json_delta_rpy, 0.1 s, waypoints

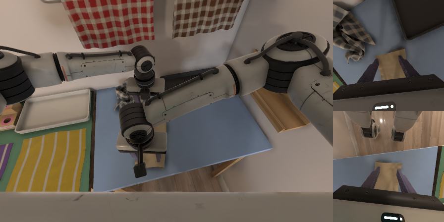R 296 64 52, 1 0 -100, 4 100 0, 62. L 512 73 43, 2 0 -100, -4 -100 0, 74. Base. Head 0 56. Camera 141 0 573, 56 0 -83, 0 -100 0

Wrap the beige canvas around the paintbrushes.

{"right": {"position": {"x": -7.7, "y": -17.3, "z": -1.1}, "rotation": {"roll": -0.1, "pitch": -0.5, "yaw": 0.0}}, "left": {"position": {"x": 7.6, "y": -22.8, "z": -1.6}, "rotation": {"roll": 0.0, "pitch": 2.4, "yaw": -0.8}}, "base": {"forward": -0.1, "left": 0.0, "turn_left": 0.0}, "head": {"pan": -0.2, "tilt": -0.2}}
